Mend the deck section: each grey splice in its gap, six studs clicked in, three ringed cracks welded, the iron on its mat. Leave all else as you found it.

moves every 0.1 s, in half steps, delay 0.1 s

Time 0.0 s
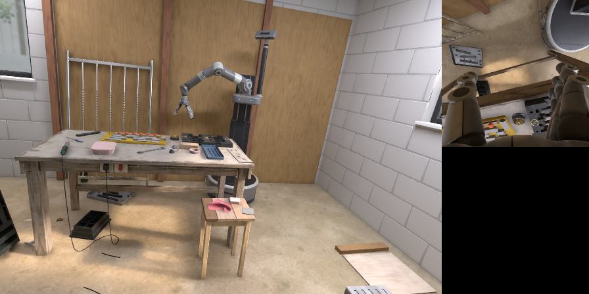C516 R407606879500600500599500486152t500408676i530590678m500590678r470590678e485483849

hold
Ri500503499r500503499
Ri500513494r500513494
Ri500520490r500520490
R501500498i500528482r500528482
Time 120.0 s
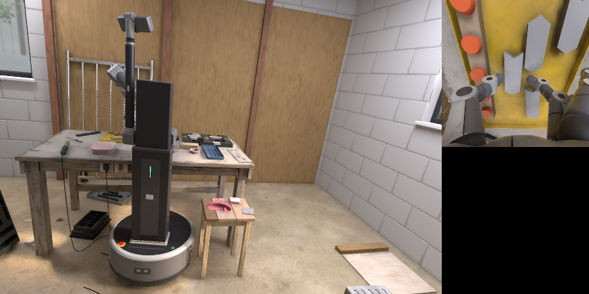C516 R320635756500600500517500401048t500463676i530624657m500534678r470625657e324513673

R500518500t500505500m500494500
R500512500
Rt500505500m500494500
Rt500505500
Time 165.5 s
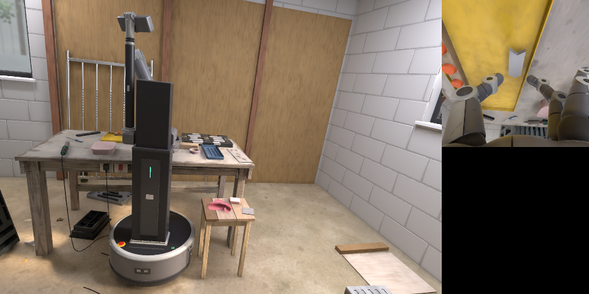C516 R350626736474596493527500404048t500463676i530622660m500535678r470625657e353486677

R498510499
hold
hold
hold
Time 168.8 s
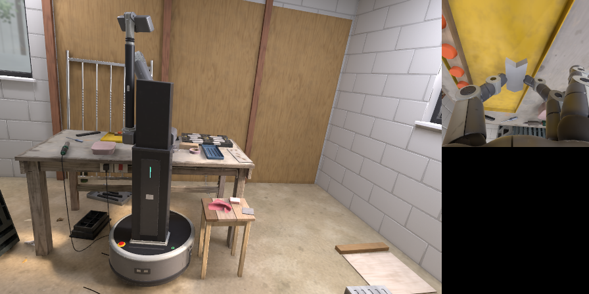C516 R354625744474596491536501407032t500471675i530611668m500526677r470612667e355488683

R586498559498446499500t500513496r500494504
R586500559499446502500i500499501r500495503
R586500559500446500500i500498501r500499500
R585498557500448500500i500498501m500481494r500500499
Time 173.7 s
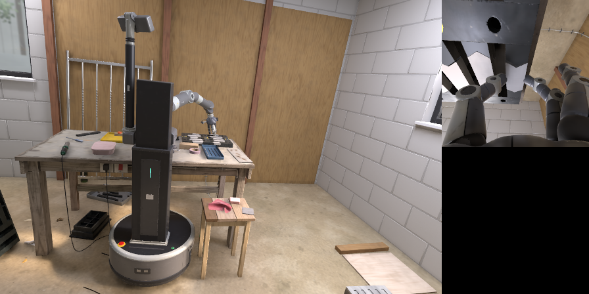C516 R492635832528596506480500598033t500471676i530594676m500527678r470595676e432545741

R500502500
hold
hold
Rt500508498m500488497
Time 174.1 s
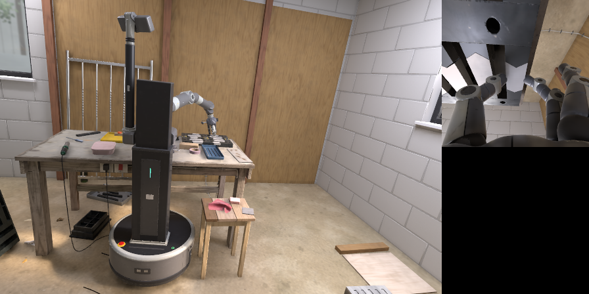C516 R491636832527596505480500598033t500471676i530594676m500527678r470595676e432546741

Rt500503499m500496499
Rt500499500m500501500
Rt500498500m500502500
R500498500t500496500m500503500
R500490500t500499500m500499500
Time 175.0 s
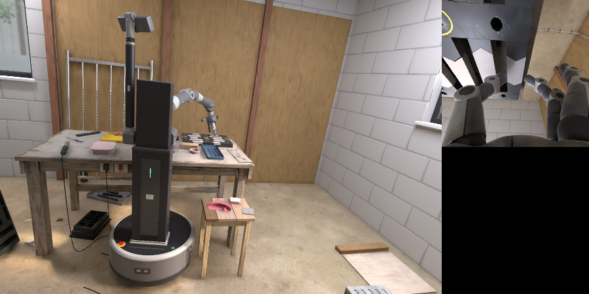C516 R490628832527596505480500598038t500468676i530597675m500529678r470598675e431540740

R405492468500500504500i500515490r500516489e435420484
R400496467500500504500i500512491r500512491e434430481
R397498465i500509493e443438479
R397500465498500503500m500501500r500504497e448446478
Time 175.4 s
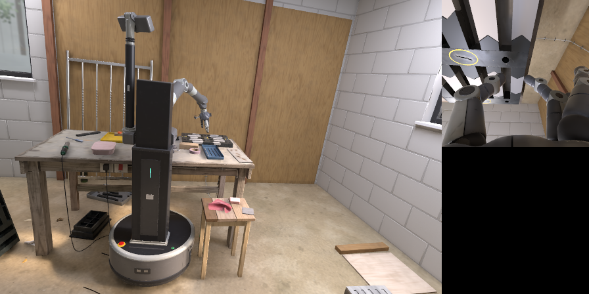C516 R471624826524597507480498598037t500468676i530618662m500529678r470621661e418522736

R397500465499500506500r500502498e448454478
R397500465499502506500e451458477
R399498466499502506500e455462475
R398498468499500506500
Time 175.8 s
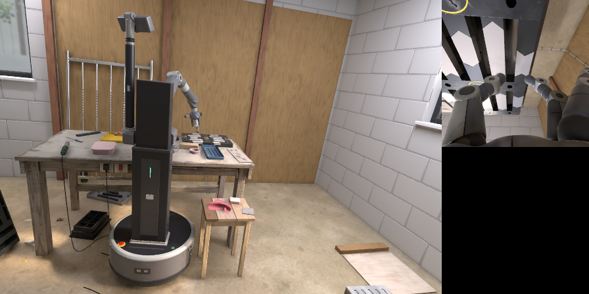C516 R448624818521597506481498598038t500468676i530625657m500530678r470624657e406510731

R397500465499500506500
R397500465500500504500
R397500465500500504500
R397500465499500506500
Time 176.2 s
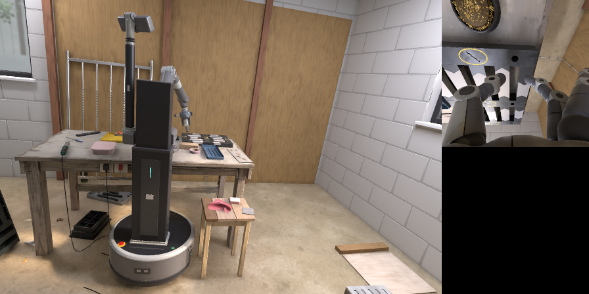C516 R425624811518598507481497598038t500468676i530624657m500530678r470625657e396503725

R399500466
R399500466500500504500
R396498467500500504500
R399500466499500506500
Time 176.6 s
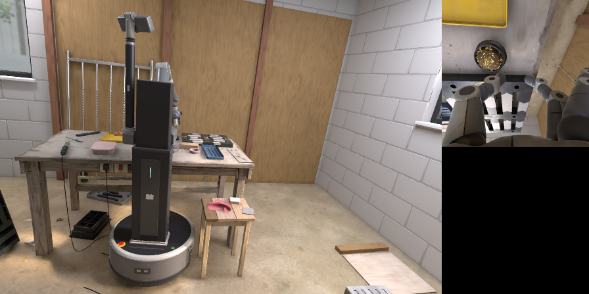C516 R402624804514599507481496598038t500468676i530624657m500530678r470625657e387498719

R399500466499500506500
R399500466500500504500
R397500465500500504500
R397500465500500504500
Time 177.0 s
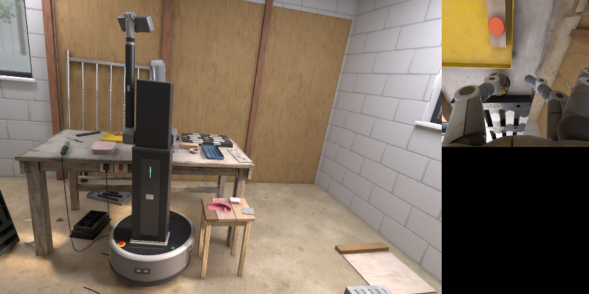C516 R379624796511599507481495598038t500468676i530624657m500530678r470625657e379495713

R399500466500500504500
R399500466500500507500
R399500466
R399500466500500504500
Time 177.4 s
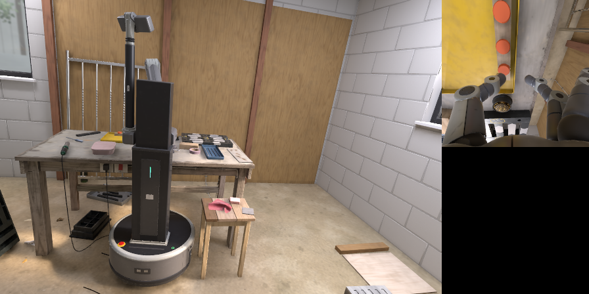C516 R356624789507599507482494598038t500468676i530624657m500530678r470625657e371494709

R397500465500498504500
R399500466500498504500
R399498466501500505500
R399500466500500507500
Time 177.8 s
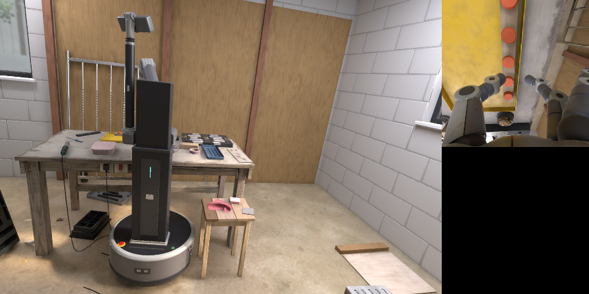C516 R333624781504600507481494598038t500468676i530624657m500530678r470625657e363495705

R399500466
R400500467500500504500e455516482
R420518474501500505500
R446536481
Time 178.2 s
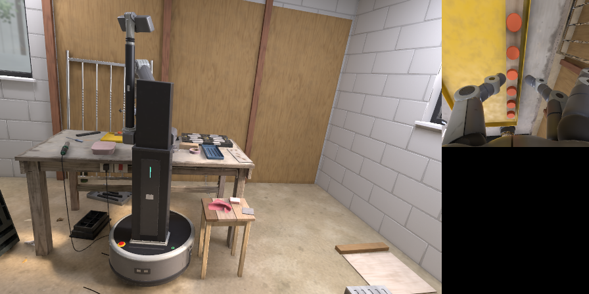C516 R311624774501600507482493598038t500468676i530624657m500530678r470625657e354498701

R475532492
hold
hold
hold
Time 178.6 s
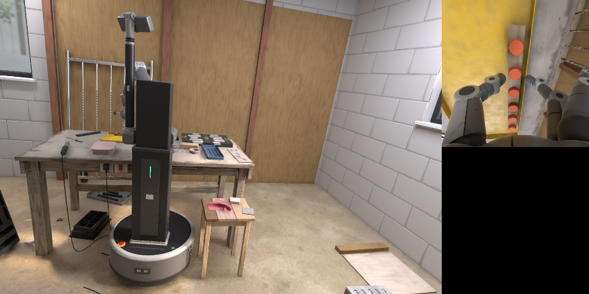C516 R303630772500600508482492598038t500468676i530624657m500530678r470625657e349502701

hold
hold
hold
R499514502
R498528503
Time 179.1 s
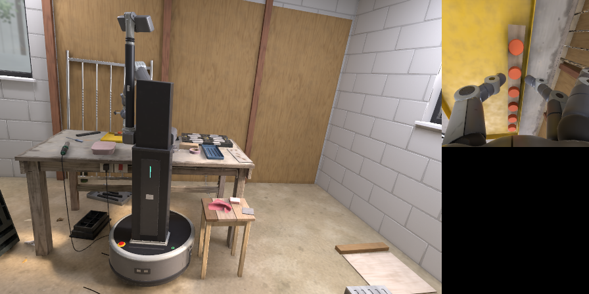C516 R303629772499600508482492598038t500468676i530624657m500530678r470625657e350502701

R499532502
R502524501t500504500m500495500
R502512501
R500504500t500505500m500495500
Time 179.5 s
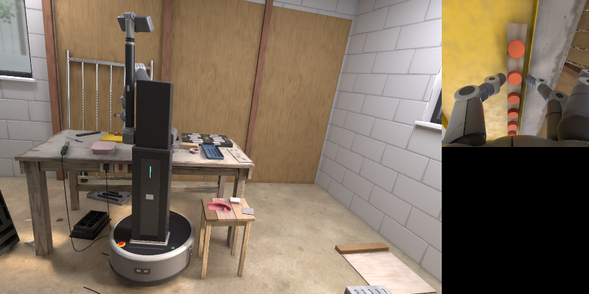C516 R303635772499600508482492598037t500469676i530624657m500529678r470625657e348505703

R501502498499500502500t500505500m500495500
R500500500t500501500m500496500
Rt500506498i500499501m500489496r500497502
Rt500513496i500495504m500479492r500493506
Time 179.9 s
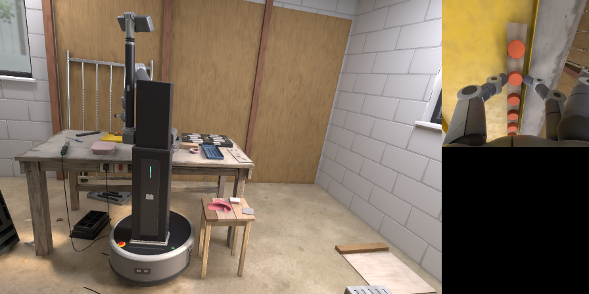C516 R303636772498600508482492598029t500472676i530624657m500525679r470625657e348505704

R500502500t500518494i500491507m500474489r500493506
R500512500t500517494i500492507r500492506
R499518502t500518494i500492506m500475490r500492506
R499508502501500498500t500516495i500492506m500476491r500492506
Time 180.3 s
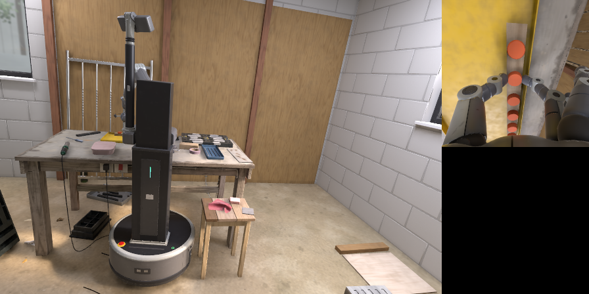C516 R303636772498600508482492598025t500474675i530617663m500522677r470617663e348505704

R501492503t500516495i500492505m500475490r500492505
R505460503t500517494i500492505m500474489r500492505
R516430508t500516494i500492505m500476490r500492505
R548434518i500492505m500476491r500492505
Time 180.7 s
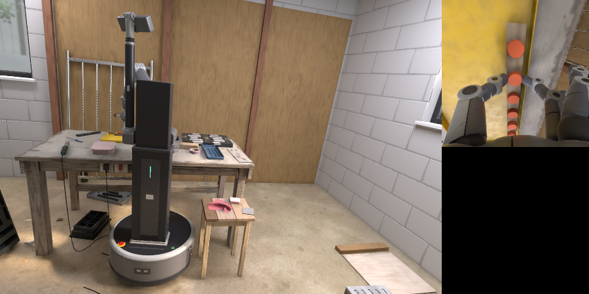C516 R303633773499600508482492598025t500474675i530608670m500522677r470607670e349504703

R580460526r500492504
R598482532
R600492533
R601498534r500496501
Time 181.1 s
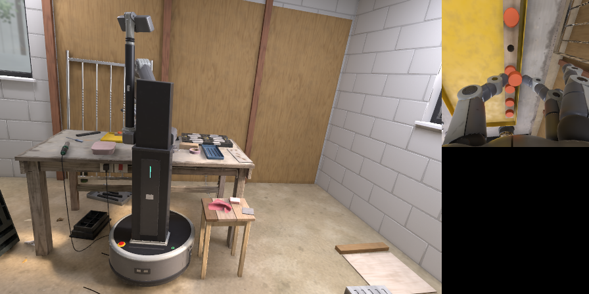C516 R319623778499600508482491598025t500474675i530600674m500523677r470598675e359496702

R601500534
R604500533
R604498533
R603498535
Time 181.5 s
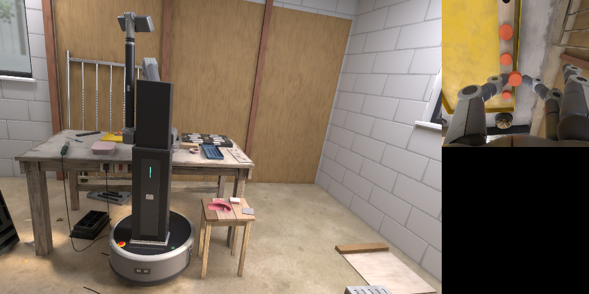C516 R341623785499600508482492598025t500474675i530600675m500523677r470594676e369493706

R601500534t500515495
R601500534
R604500533
R602500532
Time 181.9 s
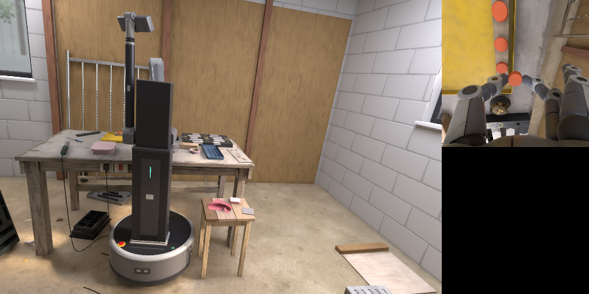C516 R364623792499600508482492598025t500474675i530600675m500523677r470594676e380492710

R601498534
R601498534
R603498535
R601500534
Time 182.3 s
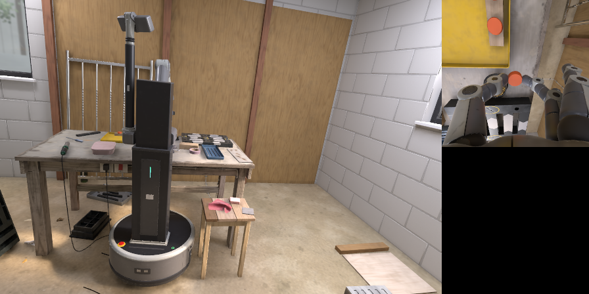C516 R387622799499600508482492598025t500474675i530600675m500523677r470594676e390494715

R601500534
R603498535
R598502532
R576518525e529528525
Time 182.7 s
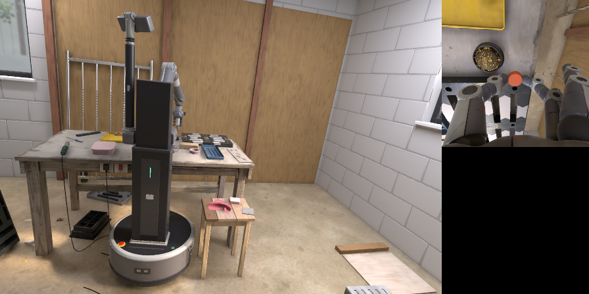C516 R409622807499600508482492598025t500474675i530600675m500522677r470594676e401498720

R551532517
R524522507
R509506501
hold
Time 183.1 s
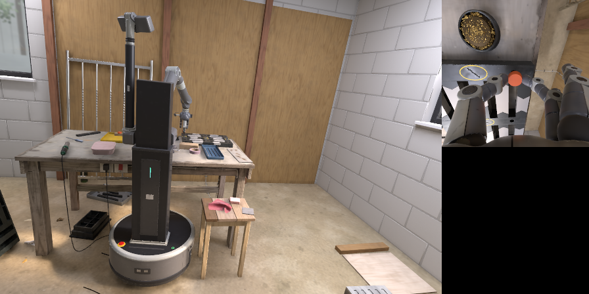C516 R422627811499600508482492598025t500474675i530600675m500523678r470594676e406503725

hold
hold
hold
hold
hold
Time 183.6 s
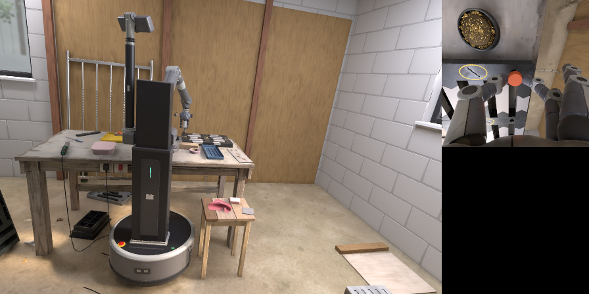C516 R422627811499600508482492598026t500474675i530600675m500523678r470594676e406503725

hold
R500508500
R503516499
R503518499
R500516500
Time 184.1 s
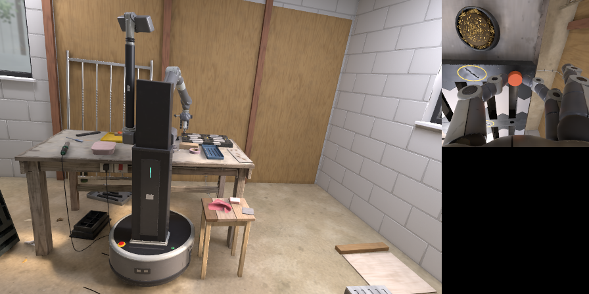C516 R422629810499600508482492598026t500474675i530600675m500523678r470594676e406503725

R500510500
R500504500
hold
hold
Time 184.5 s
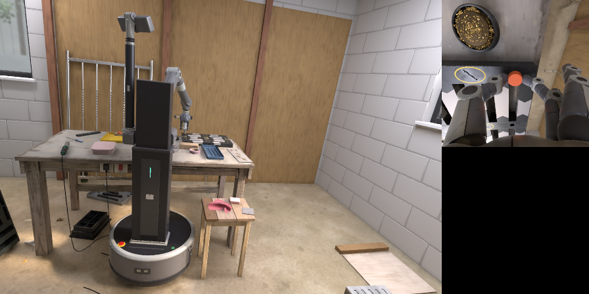C516 R422631810499600508482492598026t500474675i530600675m500523678r470594676e406505726

Rt500507498m500488496
R500500500t500501500m500499500
Rt500499500m500501500
Rt500497500m500502500
R500498500t500496500m500503500
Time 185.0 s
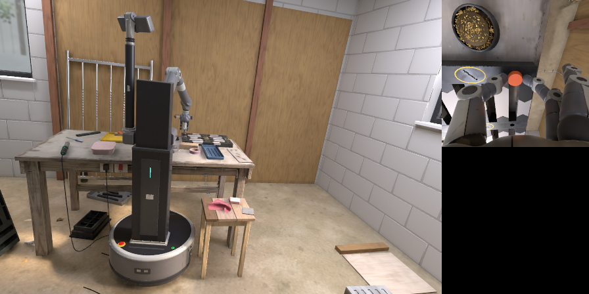C516 R422631810499600508482492598029t500473676i530600675m500525678r470594676e406505726

R500496500497500501500i500502499m500504500r500502499
R500488504491500499500t500497500i500503498r500504498
R497480512486500496500t500499500i500513492r500514493
R491484534488500497500i500514491r500522487
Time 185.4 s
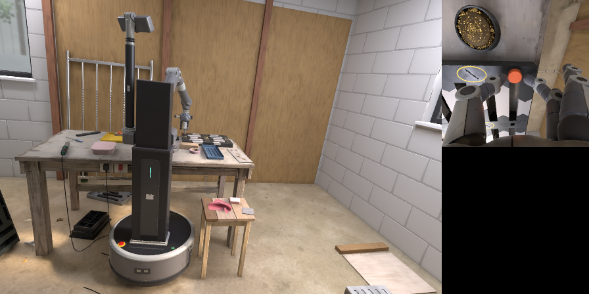C516 R422630811499600505482495598036t500469676i530601674m500528678r470595675e406505727

R489494552i500514490r500521488
R495514539i500511492r500513491
R496528514i500510491r500510493
R498522499i500508494
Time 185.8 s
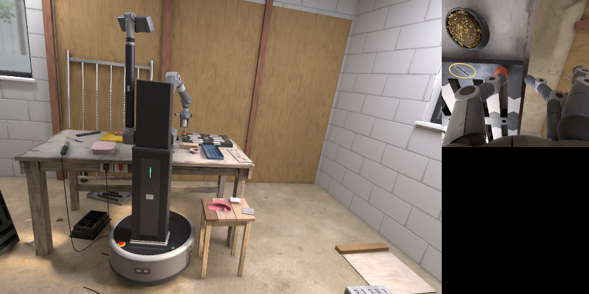C516 R420629819500600499482501598037t500469676i530616664m500529678r470619662e405514733

Rt500499501r500503497
R499520502r500505496
Rr500505496
R498516499r500505496
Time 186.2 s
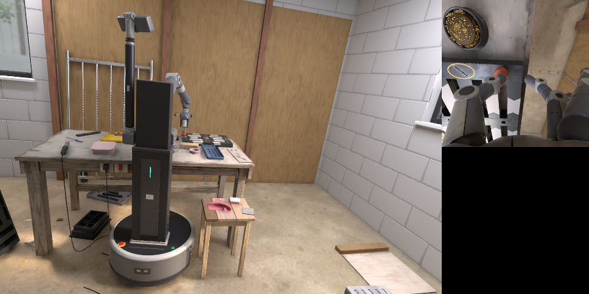C516 R420629819500600499482501598037t500469675i530624657m500529678r470619662e405515734

R498500499r500504497
R492482498
R466480486504500500500
R434486474
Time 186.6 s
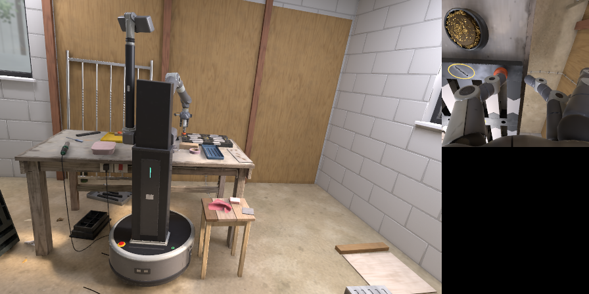C516 R420628819500600499482501598038t500468676i530624657m500529678r470624658e404514733

R413496466
R405498463502500501500
R404498462502500501500
R404498462
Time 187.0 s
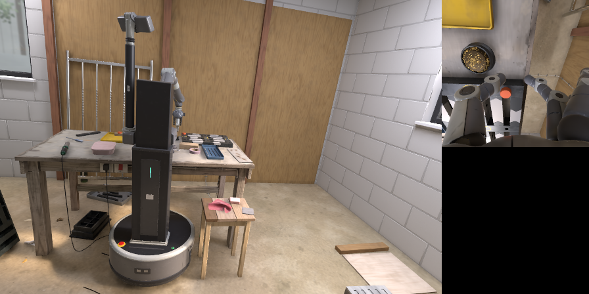C516 R402626812500600501482499598038t500468676i530624657m500529678r470624657e396506727

R401498463502500501500i500501499
R402498461
R402498461502498501500
R402500461
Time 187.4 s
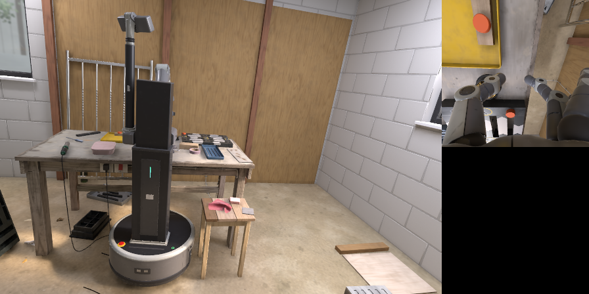C516 R381625804500600503482497598038t500468676i530625657m500529678r470624657e386501721

R403498464500500500500
R404498462502500501500
R402498461
R402498461
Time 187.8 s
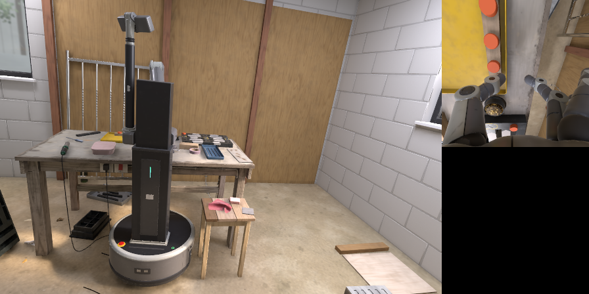C516 R359625796499600504481496598038t500468676i530625656m500529678r470624657e377498715

R403498464503500499500e448500473
R403498464
R402498461
R404498462502500501500
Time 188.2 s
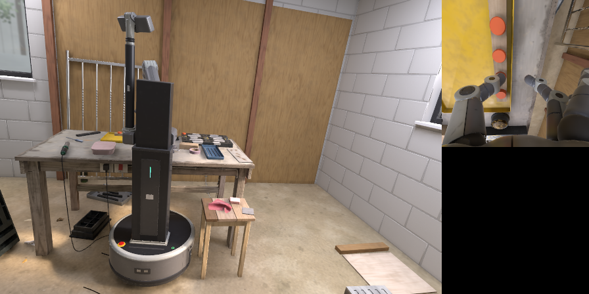C516 R337625788500600505482495598038t500468676i530625656m500529678r470624657e366498710

R404498462
R404498462
R404500462502498501500
R404500462
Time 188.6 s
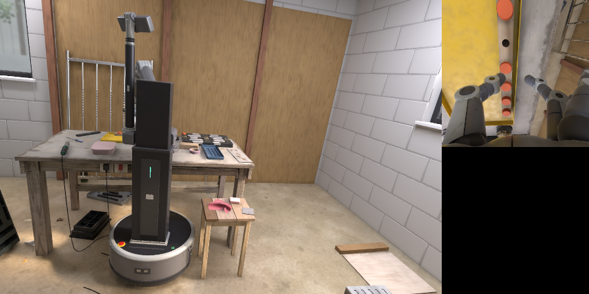C516 R315624780499600506482494598038t500468676i530625656m500529678r470624657e356500705

R404498462502500501500
R407502464
R430520473502500501500
R457536483
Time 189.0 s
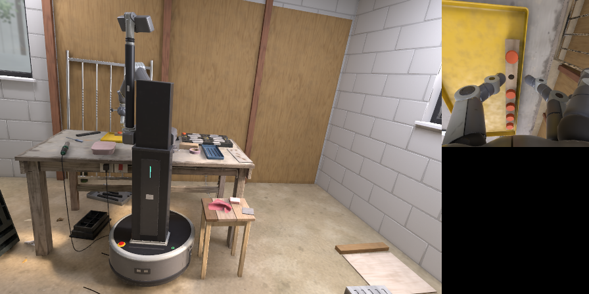C516 R294624772499600507481493598038t500468676i530625656m500529678r470624657e347504701

R481526493
hold
hold
R502500501
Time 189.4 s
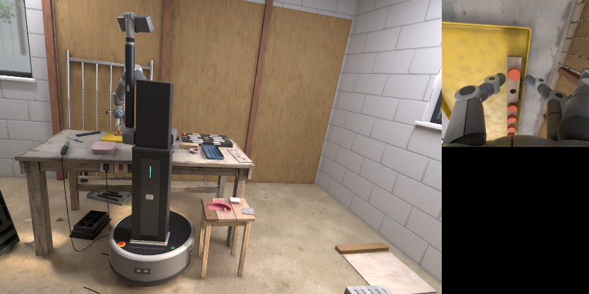C516 R288629769499600508481492598038t500468676i530625656m500529678r470624657e343508700

hold
hold
R500500500
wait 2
R502500501
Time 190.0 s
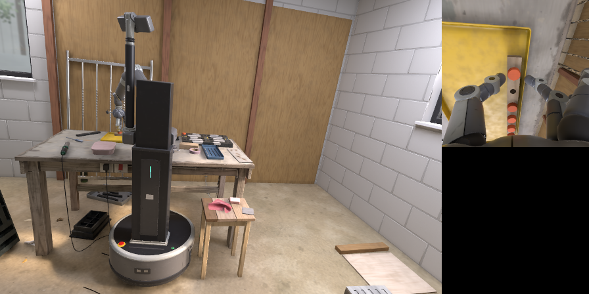C516 R288630769499600508481492598038t500468676i530625656m500529678r470624657e343508701

hold
hold
R500500500
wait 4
R501498498
hold
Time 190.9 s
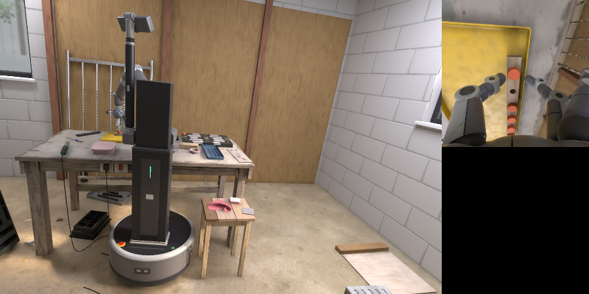C516 R288630769499600508481492598038t500468676i530625656m500529678r470624657e343508701

hold
hold
R503514499
R503528499
R503532499
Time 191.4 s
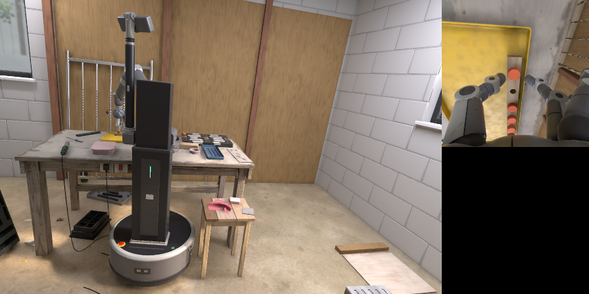C516 R288631769499600508481492598038t500468676i530625656m500529678r470624657e343508701

R500524500t500505500m500495500
R500512500t500506500m500494500
hold
Rt500506500m500495500
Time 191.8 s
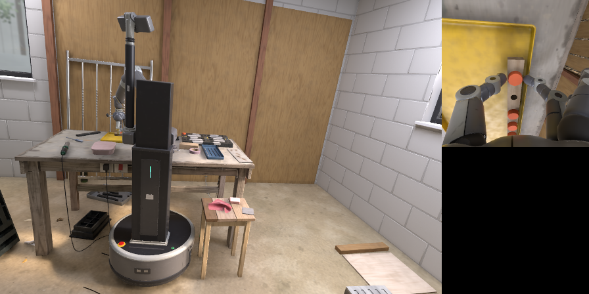C516 R288636769499600508481492598032t500471676i530625656m500526678r470624657e341510702

Rt500507497i500497503m500489496r500498502
Rt500513495i500493506m500479492r500493506
Rt500515494m500475490
R500502500t500513495i500493506m500479492r500492506
